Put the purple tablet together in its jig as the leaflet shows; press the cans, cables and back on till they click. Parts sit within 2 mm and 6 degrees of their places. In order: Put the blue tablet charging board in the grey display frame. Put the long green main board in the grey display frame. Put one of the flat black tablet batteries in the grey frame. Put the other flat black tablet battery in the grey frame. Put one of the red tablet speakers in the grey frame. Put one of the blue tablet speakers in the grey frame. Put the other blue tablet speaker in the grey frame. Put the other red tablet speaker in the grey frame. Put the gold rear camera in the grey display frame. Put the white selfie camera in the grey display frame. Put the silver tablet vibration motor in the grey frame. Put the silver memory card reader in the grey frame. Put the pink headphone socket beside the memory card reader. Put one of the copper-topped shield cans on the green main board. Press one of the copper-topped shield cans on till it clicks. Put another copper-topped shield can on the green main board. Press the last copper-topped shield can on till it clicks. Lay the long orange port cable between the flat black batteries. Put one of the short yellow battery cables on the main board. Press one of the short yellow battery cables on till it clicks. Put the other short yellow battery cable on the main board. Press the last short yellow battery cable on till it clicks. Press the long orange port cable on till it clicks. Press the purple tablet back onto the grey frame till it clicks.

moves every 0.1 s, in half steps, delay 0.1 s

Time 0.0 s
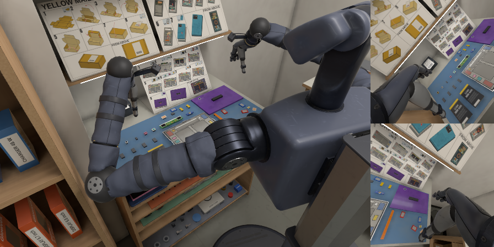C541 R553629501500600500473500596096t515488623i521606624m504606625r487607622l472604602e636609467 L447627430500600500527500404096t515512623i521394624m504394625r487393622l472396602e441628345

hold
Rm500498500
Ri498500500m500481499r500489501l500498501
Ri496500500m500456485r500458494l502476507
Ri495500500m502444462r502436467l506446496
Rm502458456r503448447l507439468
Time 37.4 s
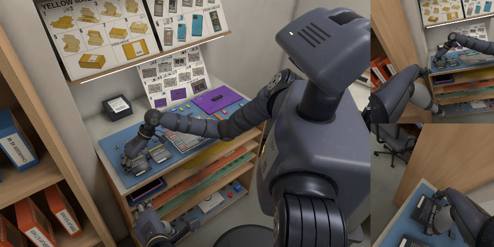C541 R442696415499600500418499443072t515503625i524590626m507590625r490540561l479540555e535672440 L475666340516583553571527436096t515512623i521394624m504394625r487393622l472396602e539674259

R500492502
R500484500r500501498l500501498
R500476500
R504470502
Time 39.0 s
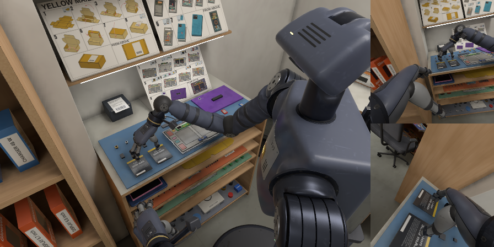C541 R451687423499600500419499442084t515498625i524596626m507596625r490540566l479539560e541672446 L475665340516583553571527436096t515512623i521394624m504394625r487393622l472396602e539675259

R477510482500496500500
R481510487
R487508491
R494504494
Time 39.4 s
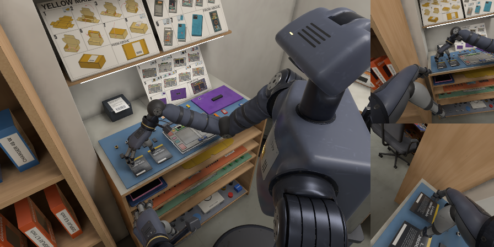C541 R446689419500600500420499440086t515496625i524597626m507597625r490540566l479539560e536671443 L475665340516583553571527436096t515512623i521394624m504394625r487393622l472396602e539675259

hold
hold
hold
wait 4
R487514487500502500500
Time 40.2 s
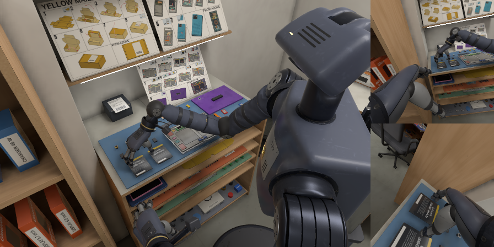C541 R446689419499600500420499440086t515496625i524597626m507597625r490540566l479539560e536671443 L475666340516583553571527436096t515512623i521394624m504394625r487393622l472396602e539675259

R478526475500506500500
R483528481
R494526494
R502518502
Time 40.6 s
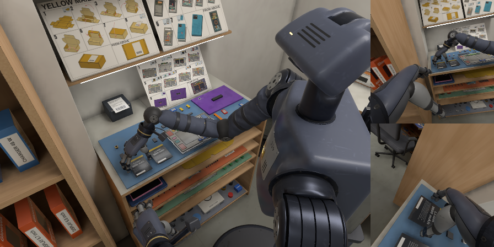C541 R442694415500600499418499442086t515496625i524597626m507597625r490540566l479539560e535672440 L475666340516583553571527436096t515512623i521394624m504394625r487393622l472396602e539675259

R502506502
R500500500
Rt500503500i500497500m500496500
Rt500511500i500489500m500488500
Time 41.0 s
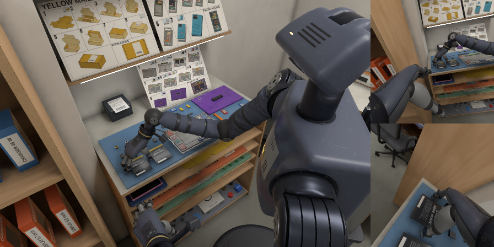C541 R443696415499600500419499442084t515497625i523596626m507597625r490540566l479539560e535672439 L475666340516583553571527436096t515512623i521394624m504394625r487393622l472396602e539675259

Ri500489500m500488500
Rt500509500i500491500m500495500
Rt500502500i500502500m500500499
Rt500507501i500501500m500498500r500500498l500500498
Rt500509501i500499500m500497500r500500497
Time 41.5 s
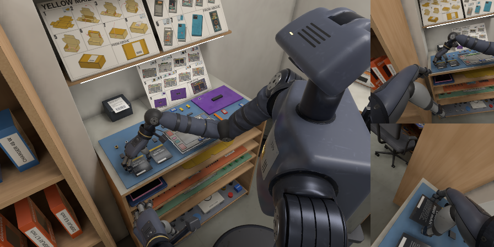C541 R443696415499600500419499442074t515502624i524590626m507590625r490540566l479539560e535672439 L475666340516583553571527436096t515512623i521394624m504394625r487393622l472396602e539675259

Ri500496500m500495500l501500497
Ri500495500r500500497
Rm500494499r500500497l501501497
hold
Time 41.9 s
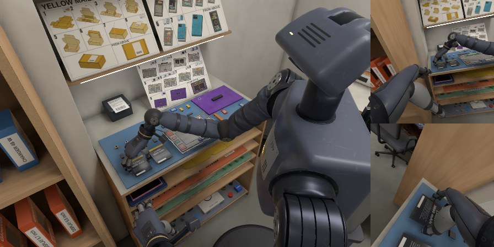C541 R443696415499600500419499442072t515503625i524590625m507590625r490540562l479539556e535672439 L475665340516583553571527436096t515512623i521394624m504394625r487393622l472396602e539675259

Ri499497500r500500497l500500498
R500492500l500500498
R500484500t501509500r500501497l500500498
R500476500
